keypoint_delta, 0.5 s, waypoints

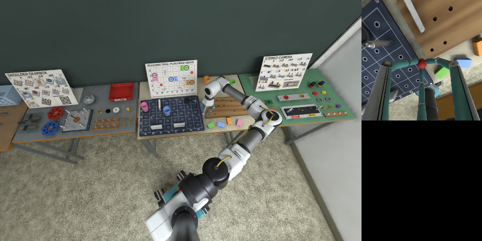R 188 959 574, 0 100 0, 58 1 -81, 22, tips 0 -17 199, 15 9 199, -15 9 199. Base. Head -36 62. Camera 1032, 0 89 46, 100 0 0

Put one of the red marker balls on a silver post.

R448418570510500487493499511t500508498i489494496m510494496 B500499500 E501500
